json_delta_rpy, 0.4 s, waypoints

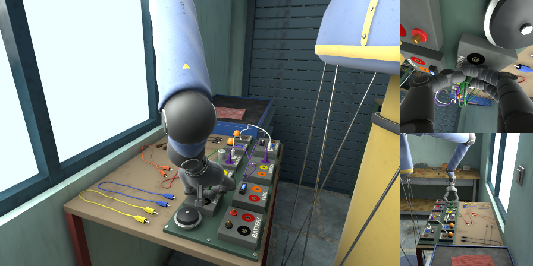R 503 3 51, -30 -56 -77, 94 -30 -14, 0, tips 0 -12 159, 15 1 157, -15 19 162. Base. Camera 600 581 453, -10 -93 -36, -99 10 1

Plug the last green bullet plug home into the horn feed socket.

{"arm": {"position": {"x": 0.3, "y": -5.2, "z": 11.8}, "rotation": {"roll": 16.5, "pitch": -11.2, "yaw": -1.5}, "grip": 0.13, "thumb": {"thumb_x": 0.0, "thumb_y": -9.0, "thumb_z": -1.0}, "index": {"index_x": 0.0, "index_y": 16.2, "index_z": 2.1}, "middle": {"middle_x": 0.0, "middle_y": 2.6, "middle_z": -2.1}}, "base": {"forward": 0.0, "left": 0.1, "turn_left": 0.0}}
